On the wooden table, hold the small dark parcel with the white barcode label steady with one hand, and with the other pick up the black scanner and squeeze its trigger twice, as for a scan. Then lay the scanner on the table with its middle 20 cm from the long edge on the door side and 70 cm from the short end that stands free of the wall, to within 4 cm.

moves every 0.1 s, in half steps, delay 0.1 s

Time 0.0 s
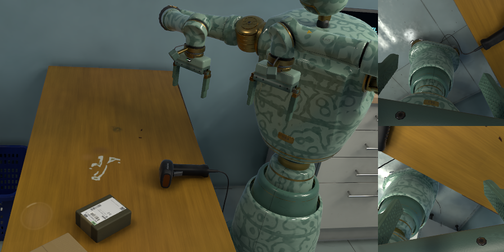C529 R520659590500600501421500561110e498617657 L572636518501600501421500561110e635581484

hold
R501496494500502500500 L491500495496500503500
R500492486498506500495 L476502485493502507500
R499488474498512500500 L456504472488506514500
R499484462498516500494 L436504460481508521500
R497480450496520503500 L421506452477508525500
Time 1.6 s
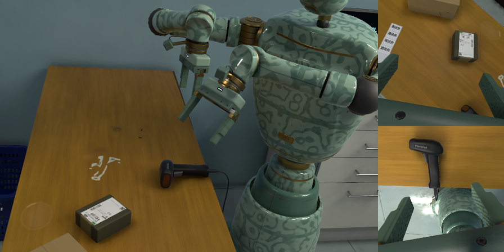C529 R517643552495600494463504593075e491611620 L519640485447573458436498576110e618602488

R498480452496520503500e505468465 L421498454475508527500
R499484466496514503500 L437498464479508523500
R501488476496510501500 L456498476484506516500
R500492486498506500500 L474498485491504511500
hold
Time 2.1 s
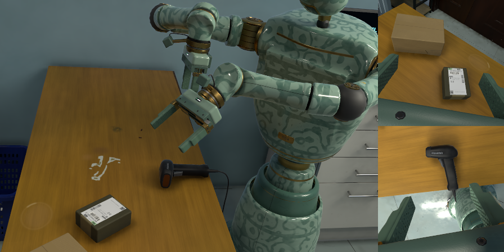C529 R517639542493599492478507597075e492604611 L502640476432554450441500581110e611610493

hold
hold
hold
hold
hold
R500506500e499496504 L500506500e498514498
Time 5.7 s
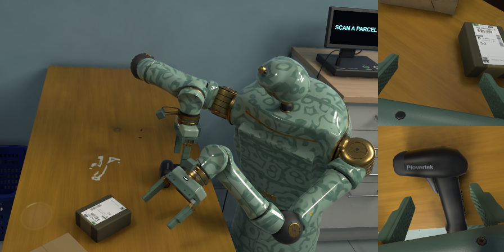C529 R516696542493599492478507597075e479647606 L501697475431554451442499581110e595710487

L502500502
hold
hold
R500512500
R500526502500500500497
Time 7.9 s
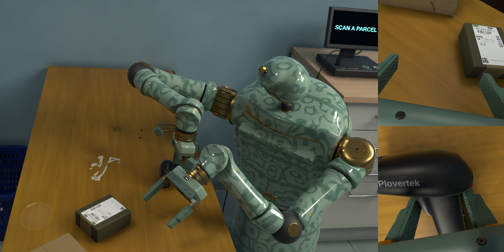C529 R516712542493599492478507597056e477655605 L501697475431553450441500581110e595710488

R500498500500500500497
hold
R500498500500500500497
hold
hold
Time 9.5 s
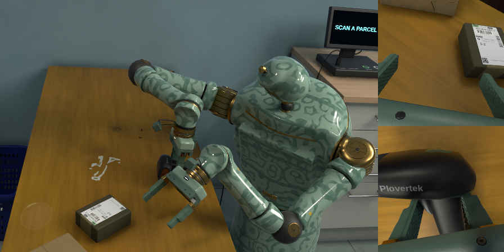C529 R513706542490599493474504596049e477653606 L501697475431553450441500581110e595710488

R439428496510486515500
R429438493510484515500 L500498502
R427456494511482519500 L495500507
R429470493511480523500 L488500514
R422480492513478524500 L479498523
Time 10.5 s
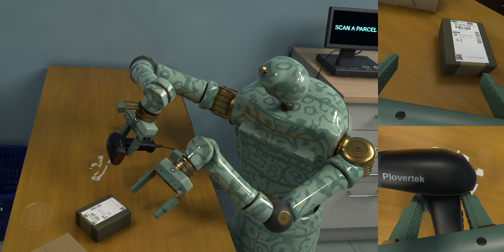C529 R469688537456590504445469577049e479649605 L491698485432553450441500581110e588705493

R387486487514476526500 L465500537e477460509
R395486488513478524500 L472500532e483466508
R422488490509482519500 L481498523e488472504
R449490493506488513500 L488498516e492478501
R475494497501494510500
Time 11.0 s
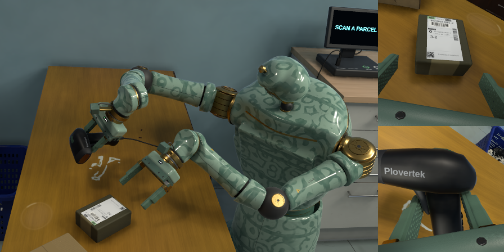C529 R443685533440580503439451562049e476658602 L483698493432553450441500581110e583695495

L498498502
R500496500
R500496500500498500500
hold
hold
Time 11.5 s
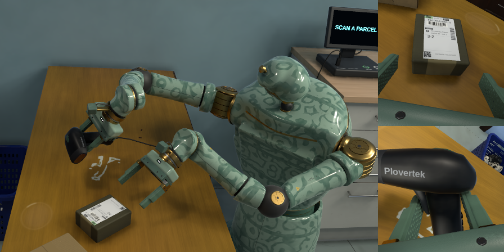C529 R441685533438578503439449560049e476659602 L482698493432554450441500581110e582693495

hold
hold
L502496502
hold
hold
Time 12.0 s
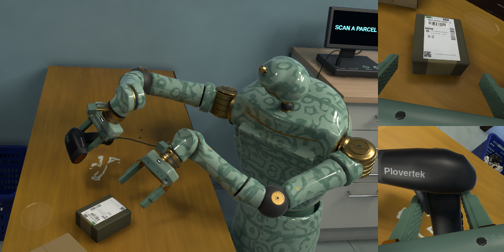C529 R441685533438578502439449560049e476659602 L482698493432554450441500581110e582693495

L502498502
hold
hold
hold
hold
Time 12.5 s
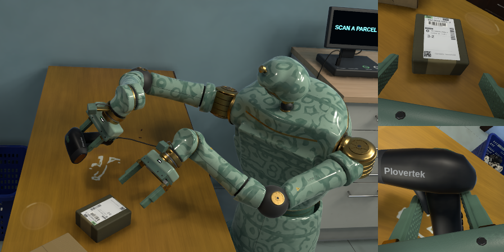C529 R441685533438578502439449560049e476659602 L482698493432554451441500581110e582693495

hold
L491506493
L480516485
L473524479
L471526480
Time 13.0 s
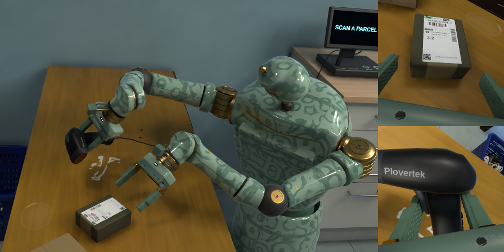C529 R441685533438578502439449560049e476659602 L479700491432554450441500581110e582693495

L471526480
L471524480
L476522483
L482516486
L491508493
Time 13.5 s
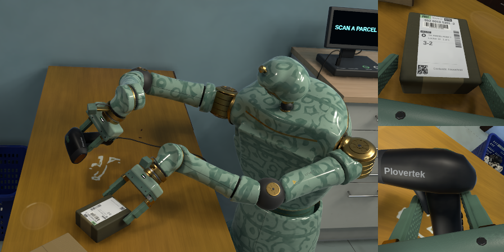C529 R441685533438578502439449560049e476659602 L472707486432554450441500581110e580690499

hold
hold
hold
L502498500500500500497
hold
L502498502500500500497
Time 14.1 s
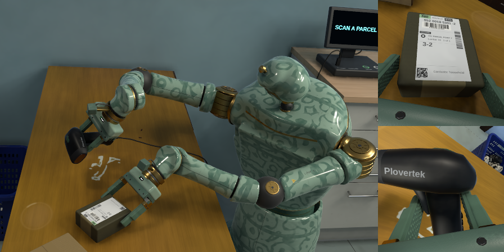C529 R441685533438578502439449560049e476659602 L471708485432554451441500581107e579689500

hold
L500498502498500500497
hold
L500498500500500500497
hold
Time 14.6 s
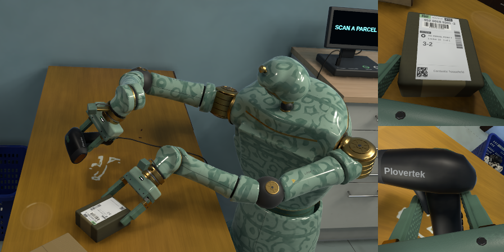C529 R441685533438578502439449560049e476659602 L471708485432553450441501581103e579689500

hold
L502496502500500500497
hold
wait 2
R502496502500500502490
R502496502500500502490
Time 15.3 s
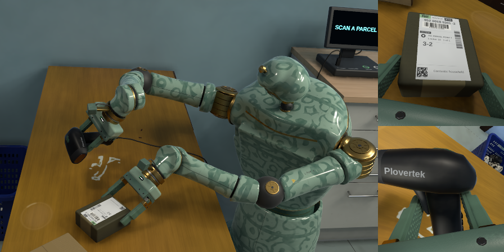C529 R441685533437578503439449560049e476659602 L471708485432554451442500581102e579689500

R502498500500500500490
R502498500
R502498500500500500490
R502496502500500500490
R502496502500500500490
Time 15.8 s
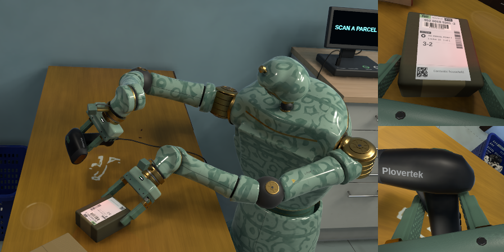C529 R441685533438578503439449560044e476659602 L471708485432554451441500581102e579689500

hold
hold
R500498500500498502509
hold
R502496502498500500509
hold
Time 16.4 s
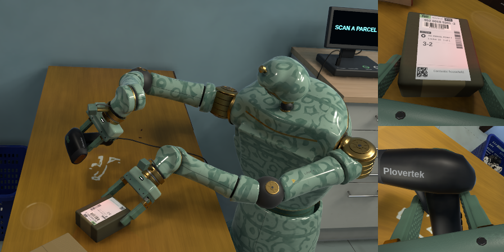C529 R441685533437578503439448560047e476659602 L471708485432554451441500581102e579689500

R502496502500500500509
hold
R500498500500500500509
hold
R502498502
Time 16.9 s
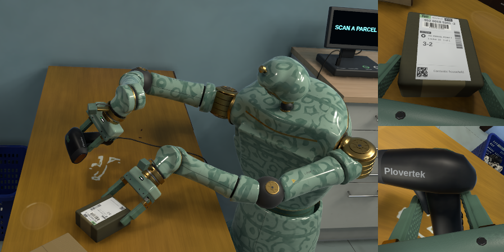C529 R441685533437578503439449560049e476659602 L471708485432554451441500581102e579689500

hold
hold
hold
hold
R502496500500500502490
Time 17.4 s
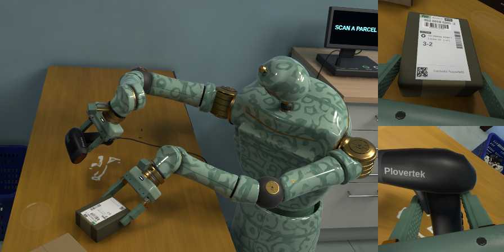C529 R441685533438578502439449560049e476659602 L471708485432554451441500581102e579689500

hold
R502496500500498500490
R500498502500498500490
R500498502500500500490
R502498502500500500490
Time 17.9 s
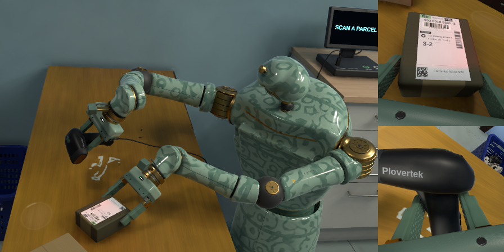C529 R441685533437578502439449560044e476659602 L471708485432554451441500581102e579689500

hold
hold
hold
R502496502500500500509
hold
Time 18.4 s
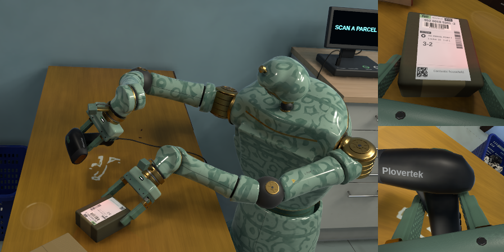C529 R441685533437578502438449560044e476659602 L471708485432554451441500581102e579689500

R500496500500500500509
hold
R502498500500500502509
R502498502
R502498502500500500509
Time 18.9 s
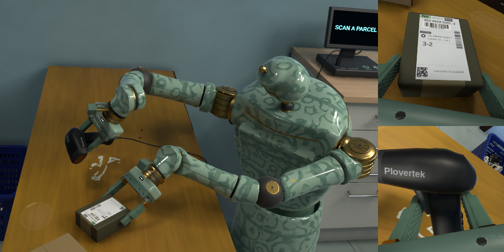C529 R441685533437578503439448560049e476659602 L471708485432554451441500581102e579689500

hold
hold
R500500500496502497500 L502498500500500500508
R500506500492504489500
R498514500489508479500
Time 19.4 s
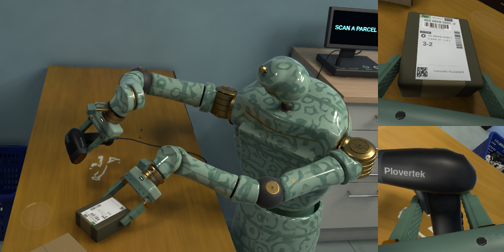C529 R441685533438579502439450561049e476659602 L471708485432554451442500581102e579689500

R498520498486512474500 L500498502
R498524498486514470500
R497526496484514468500 L502496502
R497524496484514468500 L511488507
R499522496484514468500 L520476513
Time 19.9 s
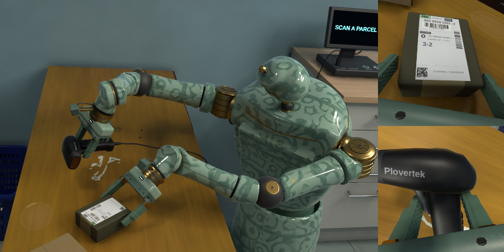C529 R440692532462593497436476574049e476661602 L472708485432554450441500581110e579689500

R501520496484514468500 L531460522e511504478
R499520496484514470500 L542448527
R499520494486512474500 L552436523
R497522492489508479500 L555430519e513494474
R492534489494504489500 L552432511e512480470
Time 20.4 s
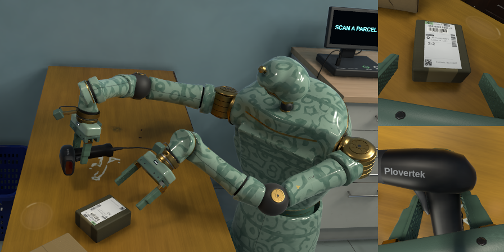C529 R440697531486598488443502582049e476663601 L480697490431554451442500581110e582691495

R488544485497502496500 L545440504e509480475
R488546485 L534454501e506488485
R490540487 L522468501
R495530493 L512482502
R499522496
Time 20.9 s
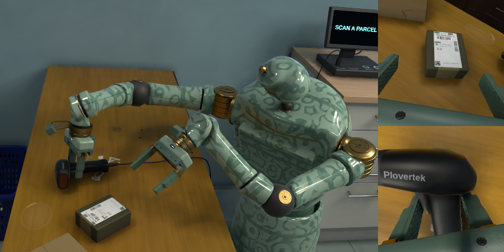C529 R437709527491599486444507583049e475668597 L491683492432554451442500581110e584688489

R500510500
hold
hold
R500502502500500500521
hold
hold
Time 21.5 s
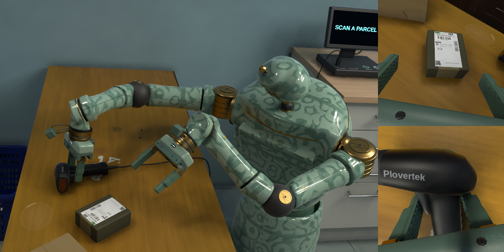C529 R437712526491599485444507583057e475670597 L491683492432554451441500581110e584688489

hold
R502492500
R504480501
R504462503
R505444507
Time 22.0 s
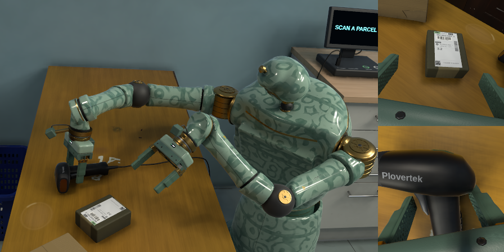C529 R437711526491599485444507583070e475669597 L491683492432554451441500581110e584688489

R505430509
R507418509
R507414509
R505414507
R505420507
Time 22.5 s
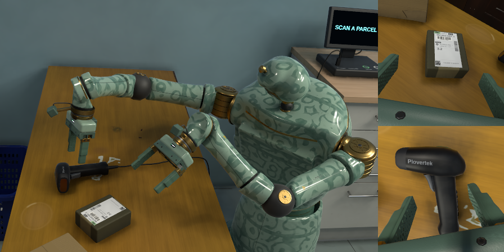C529 R438692528491598485444507583070e476661597 L491683492432554450441500581110e584688489

R505438505
R504460503
R502482502
hold
hold
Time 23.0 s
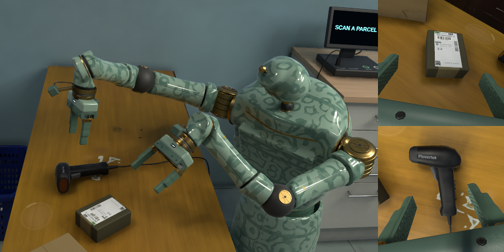C529 R439678529491599486444507583070e478654594 L491683492432554450441500581110e584688489

hold
hold
hold
hold
hold
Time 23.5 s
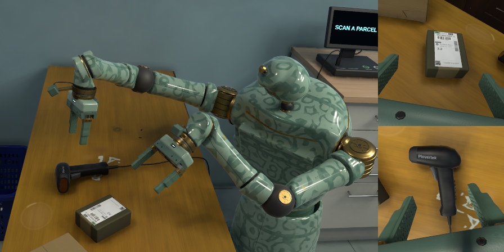C529 R438679529491599486444507583070e478654594 L491683492432554451441500581110e584688489

hold
hold
hold
hold
hold
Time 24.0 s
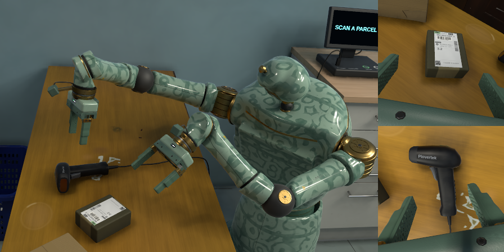C529 R438679529491599486444507583070e478654594 L491683492432554451441500581110e584688489

done
